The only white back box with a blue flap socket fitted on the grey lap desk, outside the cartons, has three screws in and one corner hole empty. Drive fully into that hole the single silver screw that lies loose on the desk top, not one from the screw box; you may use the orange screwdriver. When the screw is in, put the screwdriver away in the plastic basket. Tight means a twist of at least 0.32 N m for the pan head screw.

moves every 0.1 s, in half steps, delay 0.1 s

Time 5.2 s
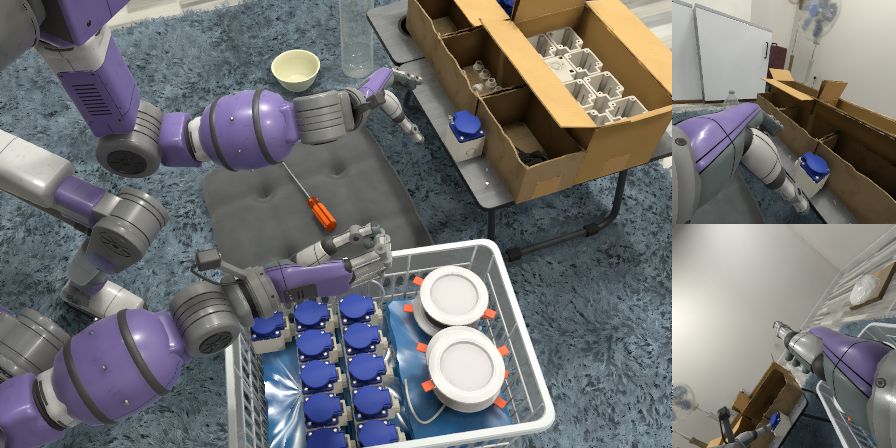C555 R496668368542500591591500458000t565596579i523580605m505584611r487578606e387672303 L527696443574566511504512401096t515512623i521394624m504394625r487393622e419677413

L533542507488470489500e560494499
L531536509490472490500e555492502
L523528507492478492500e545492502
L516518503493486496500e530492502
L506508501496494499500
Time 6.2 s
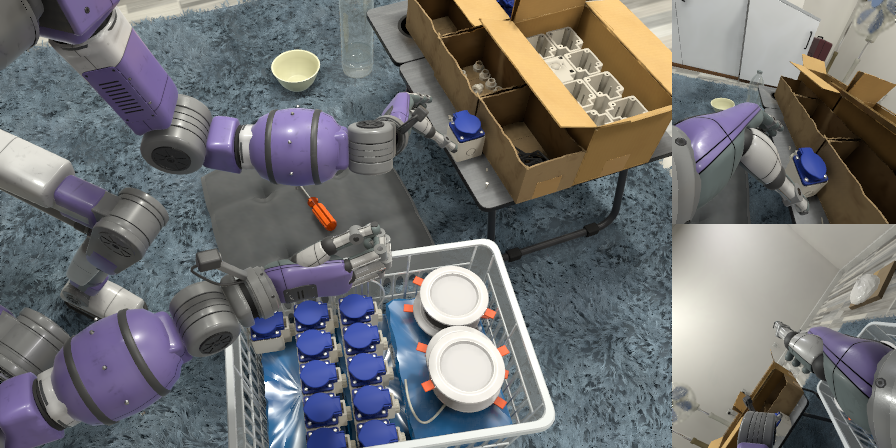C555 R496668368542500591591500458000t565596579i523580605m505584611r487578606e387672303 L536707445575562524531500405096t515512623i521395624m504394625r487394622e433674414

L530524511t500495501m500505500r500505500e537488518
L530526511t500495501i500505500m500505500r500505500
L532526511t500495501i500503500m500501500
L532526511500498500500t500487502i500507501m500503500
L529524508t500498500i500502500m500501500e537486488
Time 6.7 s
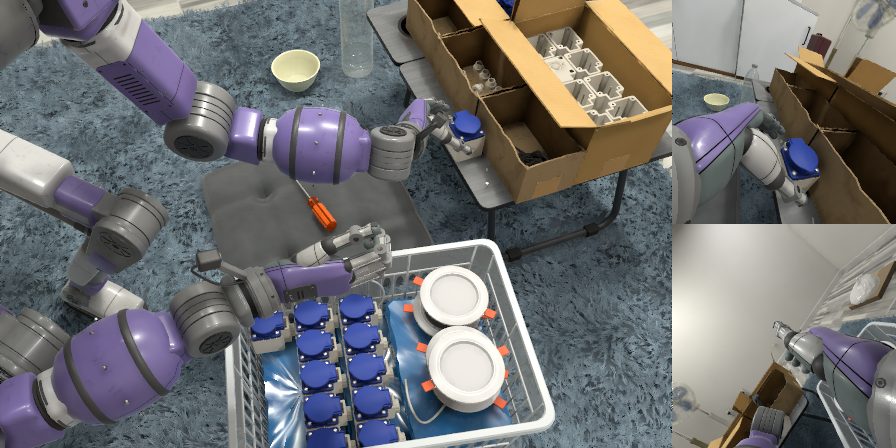C555 R496668368542500591591500458000t565596579i523580605m505584611r487578606e387672303 L544714448575561525531500405085t515502625i521403626m504400625r488401622e443671416

L525520506t500493501i500505501m500504500
L514512503t500506498i500497499m500501500
Lt500505499
Lm500499500
hold
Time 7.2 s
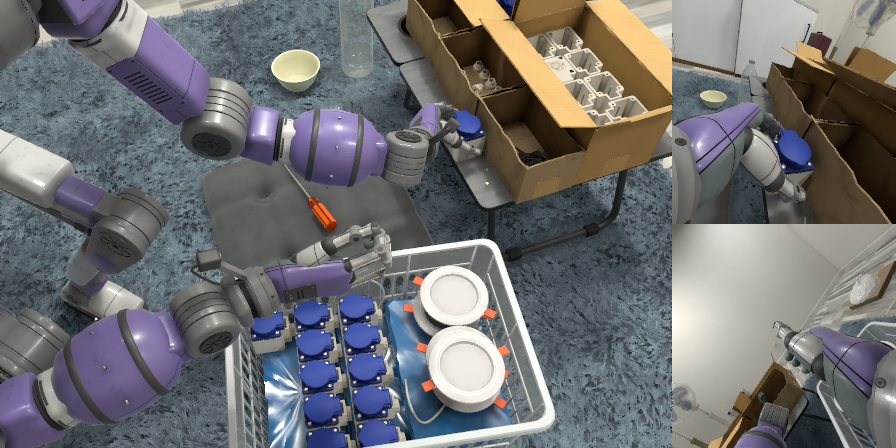C555 R496668368542500591591500458000t565596579i523580605m505584611r487578606e387673303 L548717449575562525532500405087t515504624i521402625m504402625r488401622e448669415

Lt500497500i500504500m500503500r500503500
Lt500495500i500507500m500505500r500505500
Li500507500m500505500r500505500
Lt500496500i500506500m500505500r500505500
Lt500496500i500507500m500505500r500505500
Lt500496500i500506500m500505500r500505500
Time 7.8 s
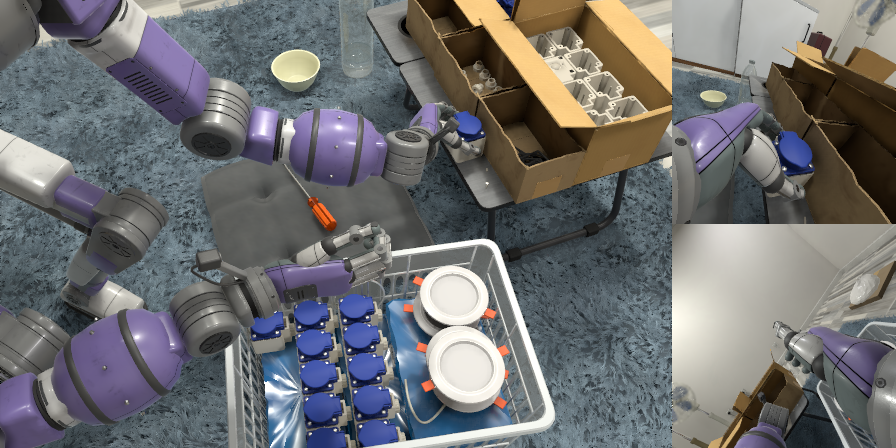C555 R496668368542500591591500458000t565596579i523580605m505584611r487578606e387673303 L547717449575562525532500405072t515498625i521413625m504409625r488408622e448669415

Lt500496500i500506500m500505500r500505500
Lt500501500i500506500m499500500r500505500
Li500506500m500499500r500505500
Lt500499500i500500501m500501500r500505500
Lt500484500i500505500m500504500r500505500
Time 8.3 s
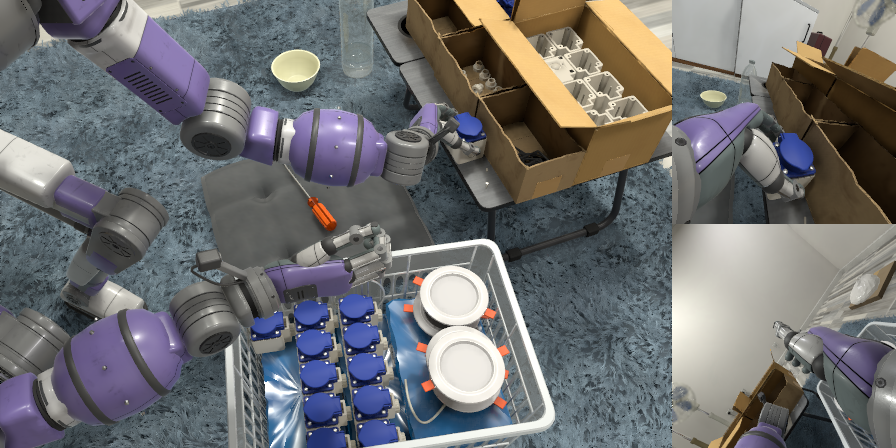C555 R496668368542500591591500458000t565596579i523580605m505584611r487578606e387673303 L547717449575562525532500405069t515499624i521419625m504410625r488416622e448669415

Lt501470497i500513498m500509499
Lt502461494i500520496m500512498r500505500
Lr500506499
Lt502462493i499522496m501514498
hold
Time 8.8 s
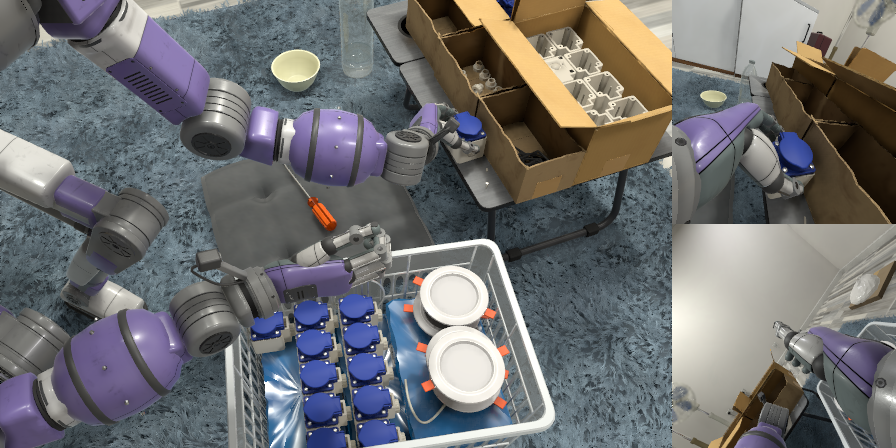C555 R496668368542500591591500458000t565596579i523580605m505584611r487578606e387673303 L547717449575562525532500405064t516494625i521420625m504411625r487417622e448669415

hold
L497498503498506500500
L493498505498512500500
L489498506500516500500
L487498505502518500500
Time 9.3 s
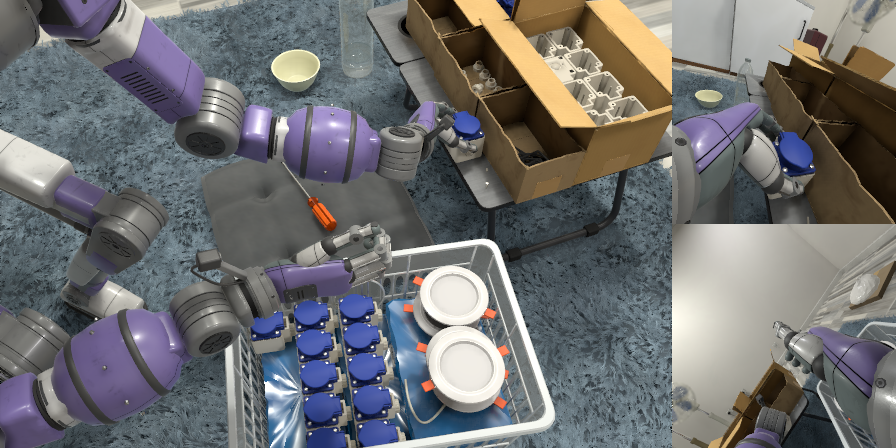C555 R496668368542500591591500458000t565596579i523580605m505584611r487578606e387673303 L546717449576562519525500403064t516494624i521420625m504412625r487417621e443671417

L489500506500516498500
L491502504500512498500
L496502501500506500500
Lt500462493
hold
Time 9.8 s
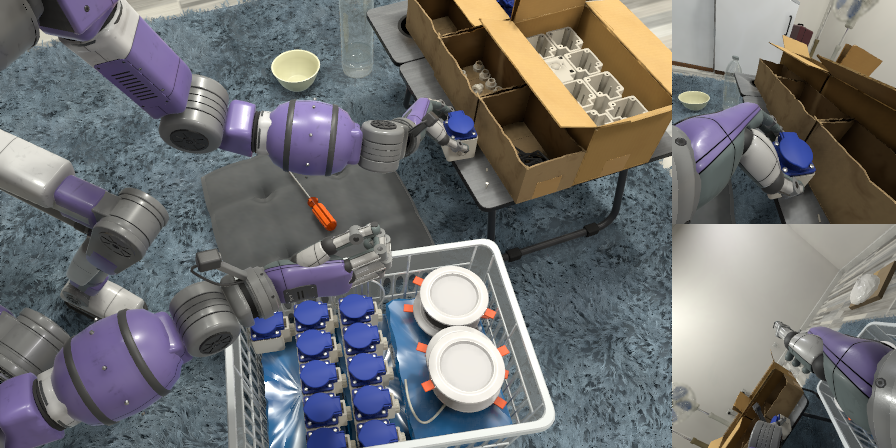C555 R496668368542500591591500458000t565596579i523580605m505584611r487578606e387673303 L544717450578561513516500401064t516494624i521420625m504412625r487417621e438672421

hold
Lt500480499i500511499m500507500r500503500
Lt501500500i500500501m500501500r500501500
Lt501501500i500499500m500499500r500499500
Lt500501500i500499500m500498500r500498500
Lt500501500i500498499m500498500r500497500
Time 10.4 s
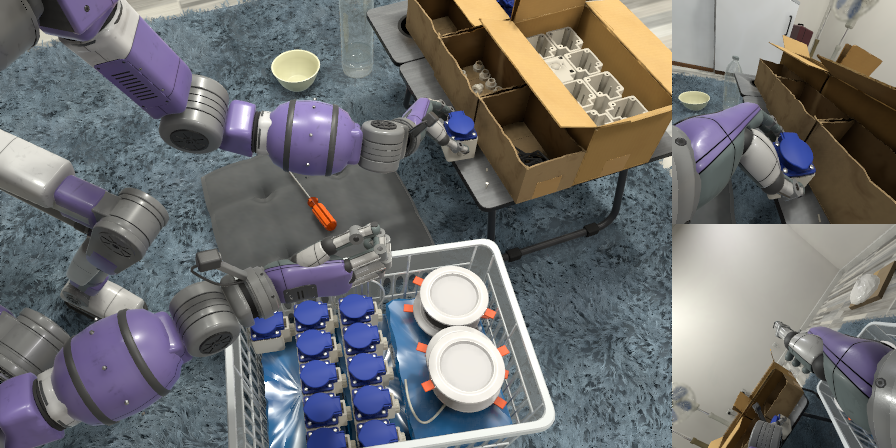C555 R496668368542500591591500458000t565596579i523580605m505584611r487578606e387673303 L544717450578561513516500401069t516497624i521418626m504410625r487416621e438672421

Lt500502500i500497500m500497500r500496500
Lt500506500i500488500m500492500r500489500
Lt500510500i500483500m500488500r500485500
Lt500507500i500487500m500492500r500489500
Lm500498500r500494500
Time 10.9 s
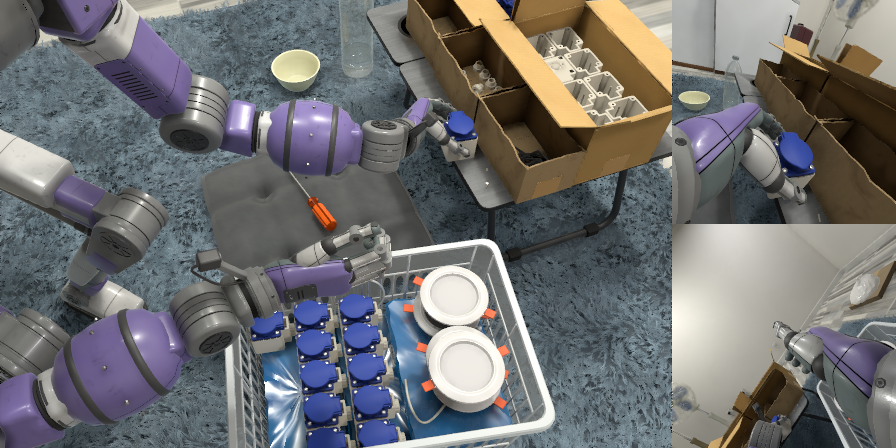C555 R496668368542500591591500458000t565596579i523580605m505584611r487578606e387673303 L544717450578561513516500401092t515507624i521401625m504398625r487401622e438672421

hold
hold
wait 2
L490490500
L480478498
L466464495
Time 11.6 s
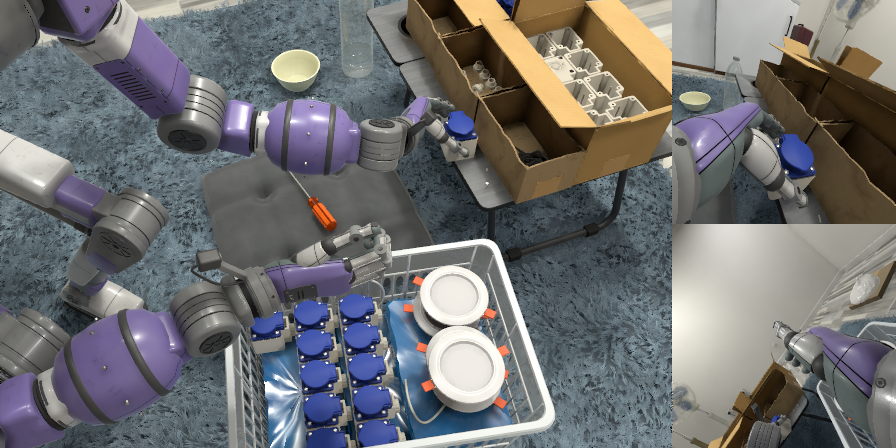C555 R496668368542500591591500458000t565596579i523580605m505584611r487578606e387673303 L542714450578561513516500401092t515507624i521400626m504399625r487399622e436673421

L459452493
L457448493
L460452493e456504521
L468464495e468498532
L478476497e479496528
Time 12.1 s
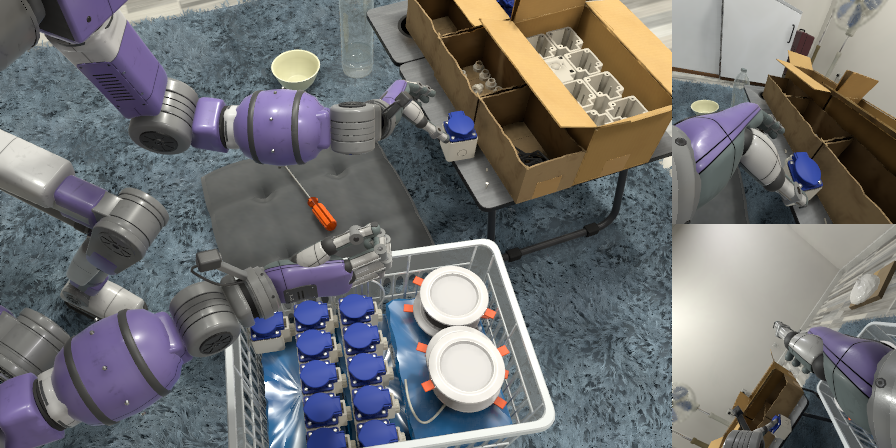C555 R496668368542500591591500458000t565596579i523580605m505584611r487578606e387673303 L532702448578561513516500401092t515507624i521400626m504399625r487399622e424675425

L490488498
hold
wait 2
L500500500m500502500
Lt500501500i499498500m500514499r500508500
Lt499503499i496496499m501542484r501536493
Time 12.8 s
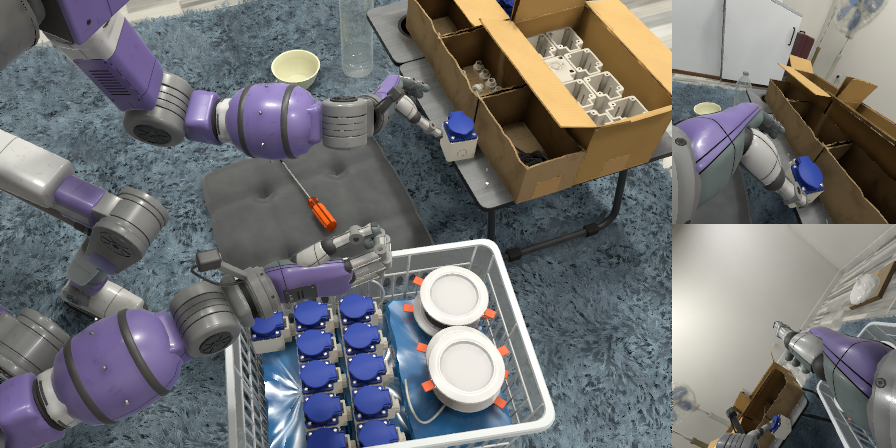C555 R496668368542500591591500458000t565596579i523580605m505584611r487578606e387673303 L531701448578561513516500401092t515507624i521400626m504401625r487399622e423674427

Lt500505499i495495498m502552460r502555471
Lm502538454r502547452
Li498498499m502515466r502524454
hold
hold
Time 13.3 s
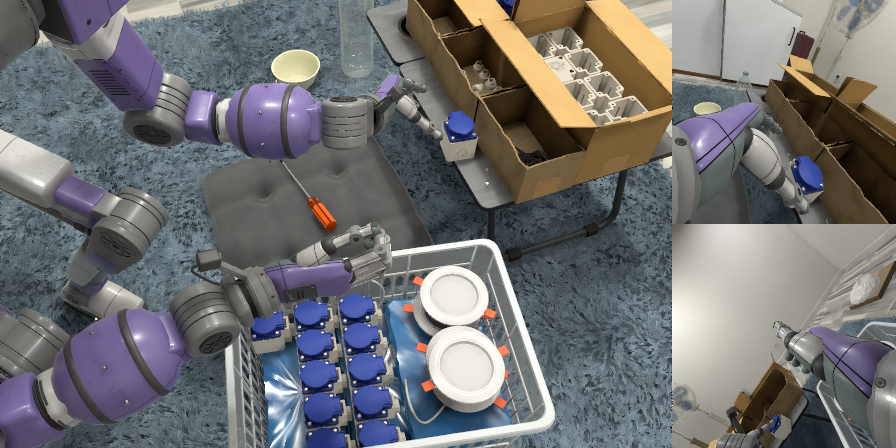C555 R496668368542500591591500458000t565596579i523580605m505584611r487578606e387673303 L531701448578561513516500401070t515512623i516397625m506456577r490460572e423674427

Lm500500499r500500497
L503500495500502502500t500495501i500506501
L505498487500506508500t500490501i500511501
L509496475502510517500t500487501i500512500
L516494465503516523500t500489499
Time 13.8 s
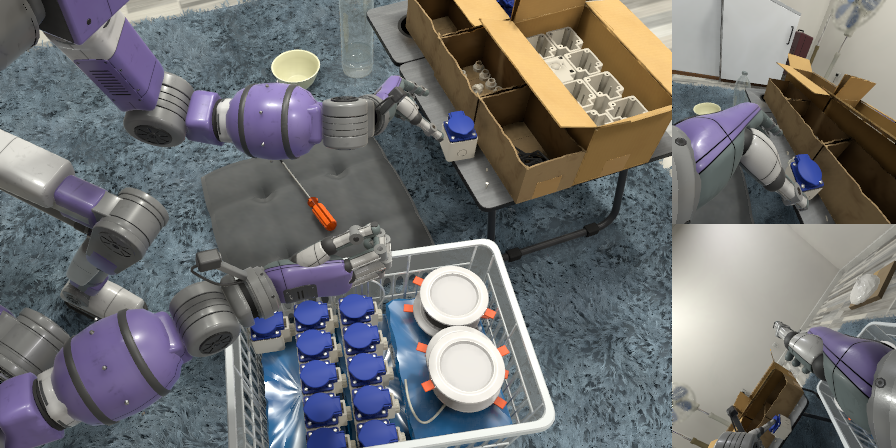C555 R496668368542500591591500458000t565596579i523580605m505584611r487578606e387673303 L531701446576565511513501401058t515504624i515406627m506456574r490460566e425674427

L520494457502518527500t500489493i500507491
L520494453502518529500t500488485i500511483
L521494451503520531500t500489484i500511484
L523494452503520531500t501491488i501509490
L523494452503520531500t501489495i501510497
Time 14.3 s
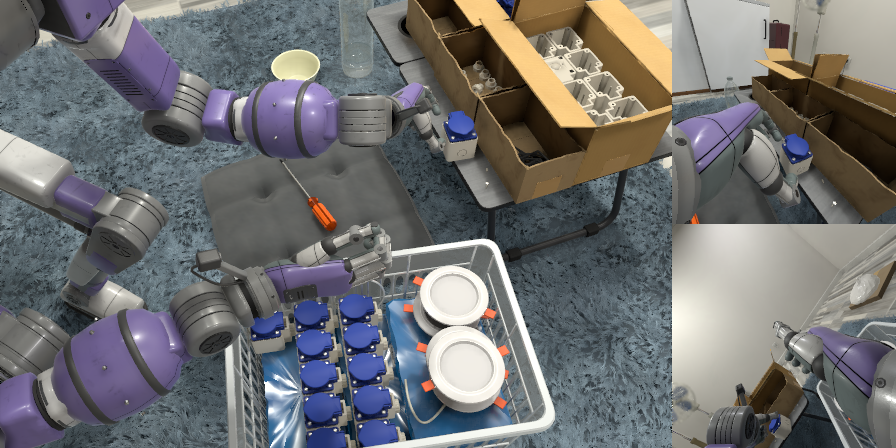C555 R496668368542500591591500458000t565596579i523580605m505584611r487578606e387673303 L536700434558582502496505400031t516485610i516423609m506456574r490460566e435672424

L523494452503520531500t501490498i501510499e553484491
L526498457501520531500t501489500i501510500
L531504462501520531500i501505500
L539514474501520531500i500504500
L545522491502518529500t500501500i500501500
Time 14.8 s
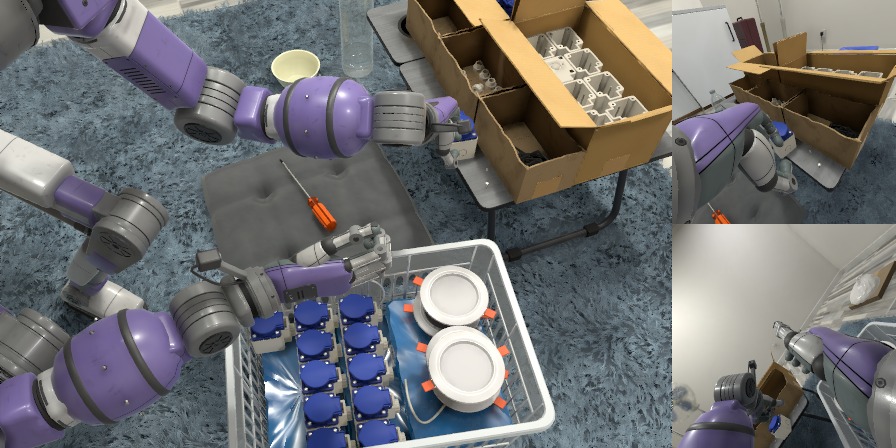C555 R496668368542500591591500458000t565596579i523580605m505584611r487578606e387673303 L542701422532595496476504403010t517471607i518435608m506456574r490460566e450667420

L551530503503516525500t500502498i501506498m500500499r500500499
L549534511504514521500t500502499i500501500m499500500
L540536513502510517500t500499500i500501500
L528536510500506510500t501492498i501505498m500500498r500499498
L519536506499504504500t500499501i500499501m501500500r500500501
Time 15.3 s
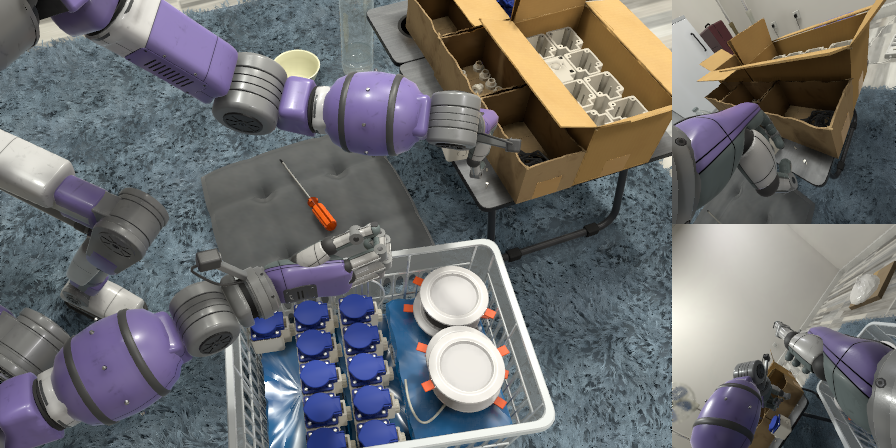C555 R496668368542500591591500458000t565596579i523580605m505584611r487578606e387673303 L553709423511599496464500407009t517471606i518438607m506457574r490460566e464658416

L511536505t500499501m500500501
L505534503500502500500
L506530501
L504522501
hold
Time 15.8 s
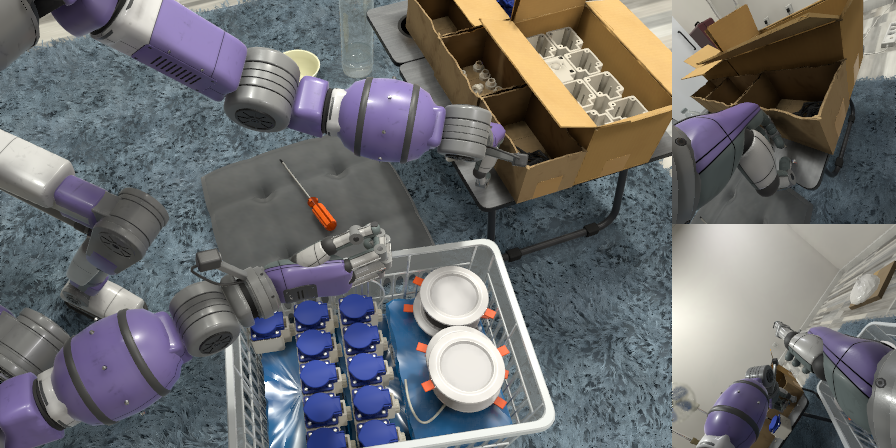C555 R496668368542500591591500458000t565596579i523580605m505584611r487578606e387673303 L555718424509599496462500407007t518469607i518438608m506457575r490460566e467655414

L500502500
hold
hold
L500510498
L500518498i499499499
L502520500
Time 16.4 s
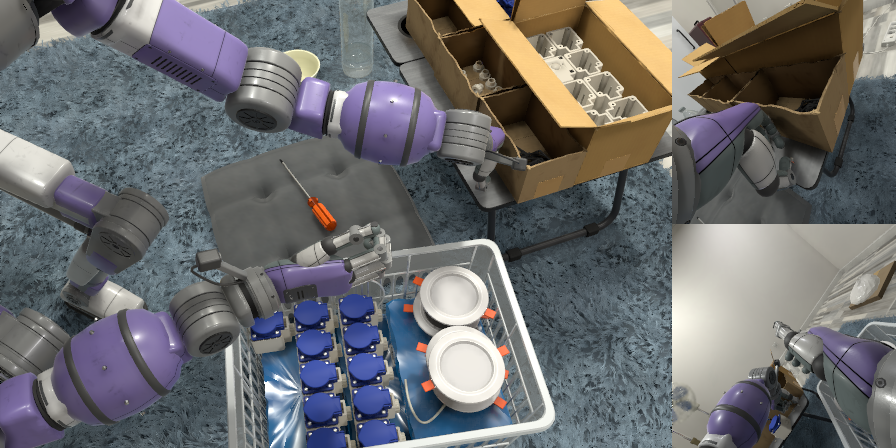C555 R496668368542500591591500458000t565596579i523580605m505584611r487578606e387673303 L555720424510599496462500407007t518469607i518437608m506457575r490460566e468655414

L502518502
L502516500
L500512500
L500508500
L500504500i500500501
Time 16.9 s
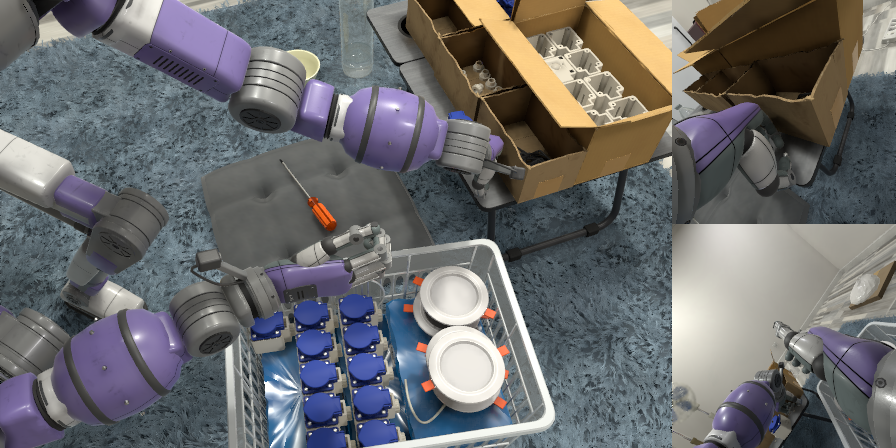C555 R496668368542500591591500458000t565596579i523580605m505584611r487578606e387673303 L555724424510599496463500407007t518469607i518437607m506457575r490460566e469654412

hold
hold
Lt500495500i501505500
hold
Li501505500
Li500505500
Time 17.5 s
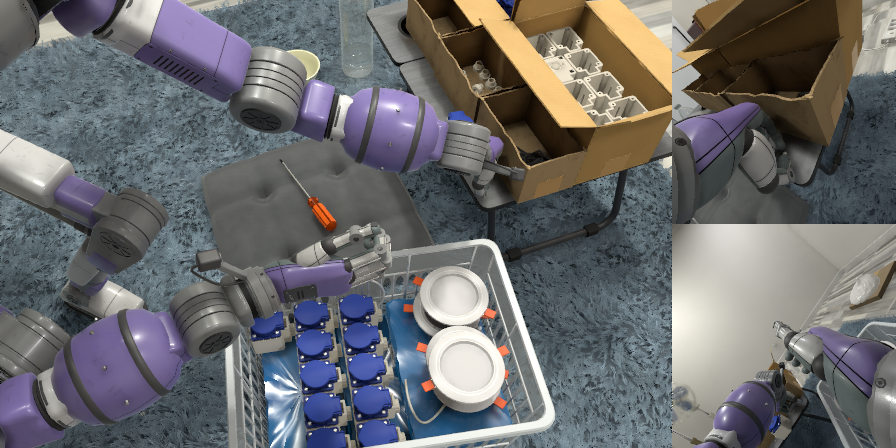C555 R496668368542500591591500458000t565596579i523580605m505584611r487578606e387673303 L555724424510599496462500407001t518465607i519441608m506457575r490460566e469654412

Li500505500
Lt500499500i500505500
Lt500498499i501505499
Lt500501499i500501499
Lt500499498i500502498m500500498r500500498
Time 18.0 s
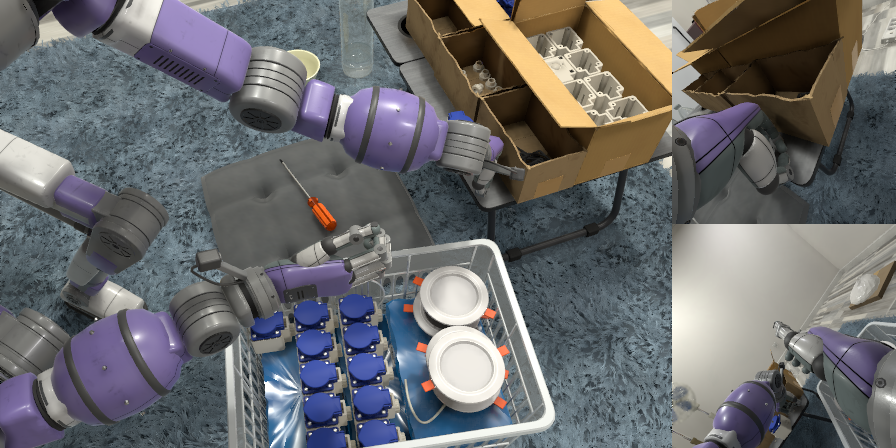C555 R496668368542500591591500458000t565596579i523580605m505584611r487578606e387673303 L555724424510599496462500407000t517464606i519447608m506457574r490460566e469654412

Lm500500497r500500497
Lt500498499i500503499m500500497
Lm500500497r500500497
Lm500500497
Lr500499498
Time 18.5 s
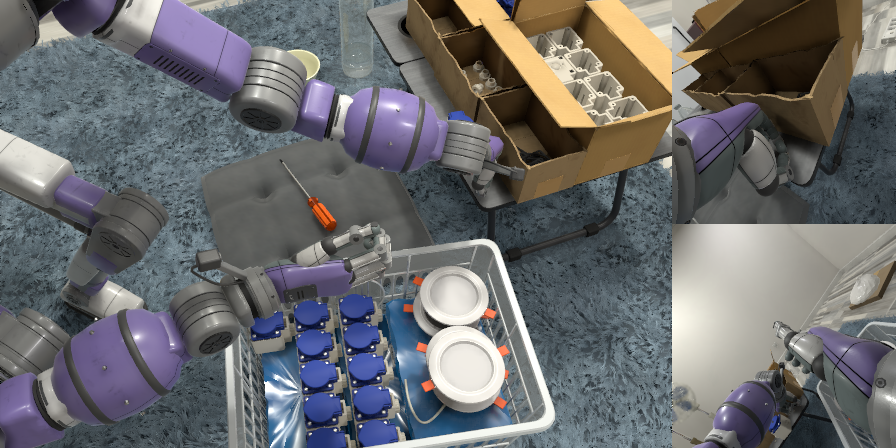C555 R496668368542500591591500458000t565596579i523580605m505584611r487578606e387673303 L555724424510599496462500407000t517464606i519448608m506457570r490460562e469654412

Lr500499498
hold
hold
L500488500
L500474500500498500500
L498458500500494500500
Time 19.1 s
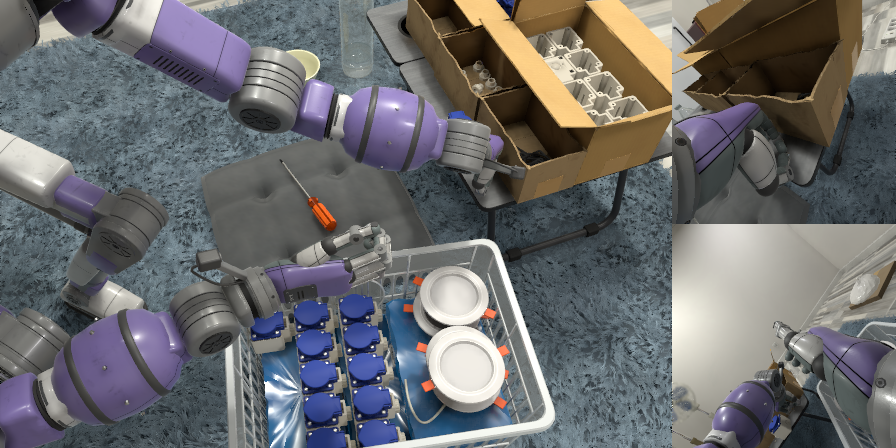C555 R496668368542500591591500458000t565596579i523580605m505584611r487578606e387673303 L555722424510599496463500407000t517464606i519448608m506457569r490459560e468654413

L496448499500488498500
L492440498500482498500
L490438498500480498500
L489440506500476498500
L488452518500474498500
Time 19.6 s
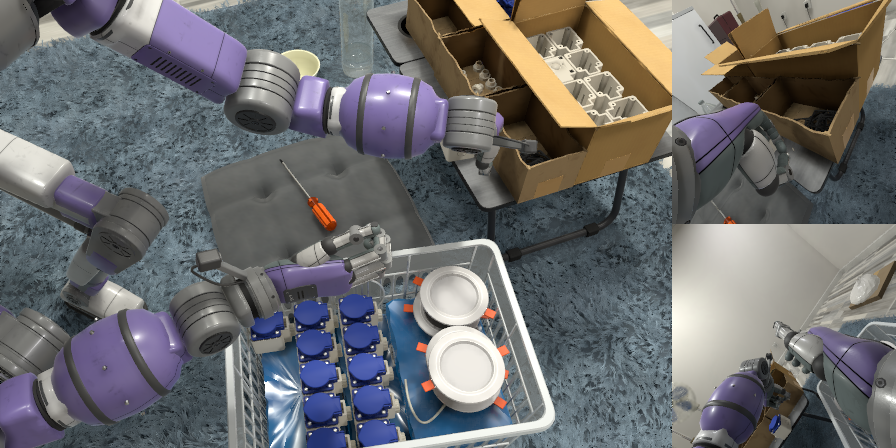C555 R496668368542500591591500458000t565596579i523580605m505584611r487578606e387673303 L553707424512599498478500402000t517464606i519448608m506457569r490459560e467656414

L488470536499472496500
L489488551499472496500
L487500561501470496500
L486504563500470498500
L486504563500472498500
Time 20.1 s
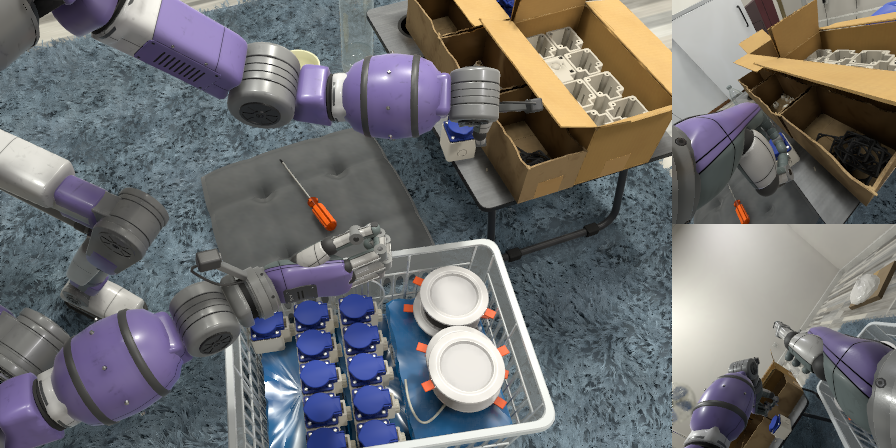C555 R496668368542500591591500458000t565596579i523580605m505584611r487578606e387673303 L550703438516599501504500400000t517464606i519448608m506457569r490459560e468655417

L488502563501472496500
L488502557501474496500
L490504553501476496500
L496512536500482498500
L503516523
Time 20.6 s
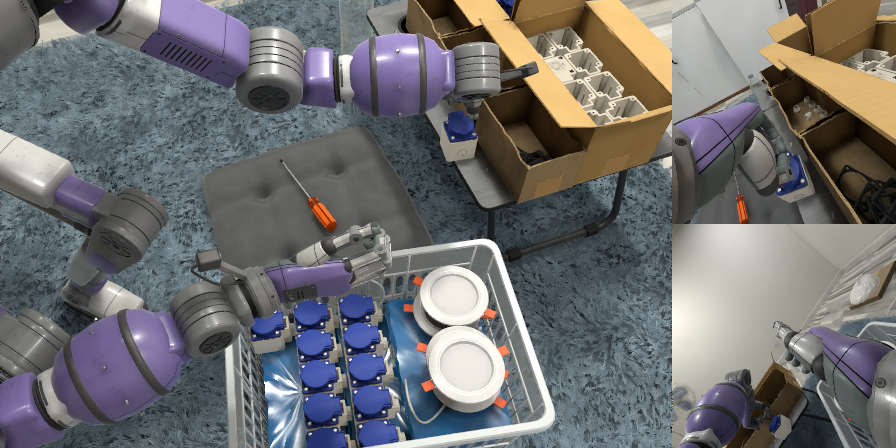C555 R496668368542500591591500458000t565596579i523580605m505584611r487578606e387673303 L548705452518598505526500404000t517464606i519448608m506457569r490459560e470651421

L504512509500496500500
hold
L500500498
hold
hold
L498504500
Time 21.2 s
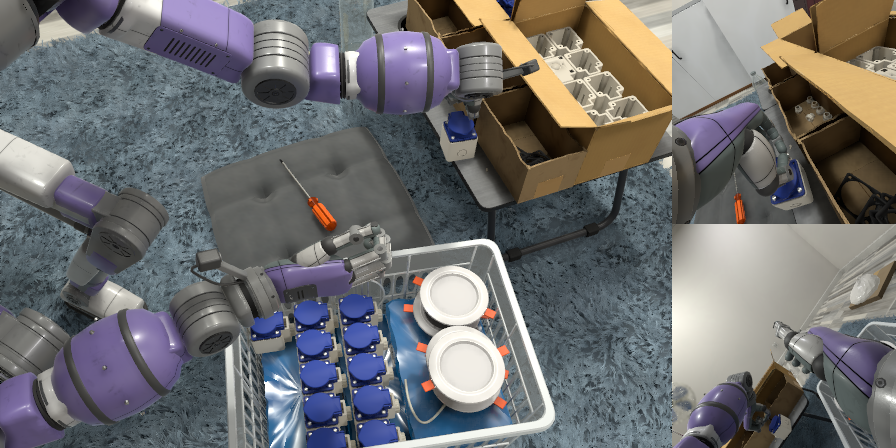C555 R496668368542500591591500458000t565596579i523580605m505584611r487578606e387673303 L548706453518598505528500404000t517464606i519448608m506457569r490459560e472650421

L498510502
L500512502
L500512500
L500510500
L500510500
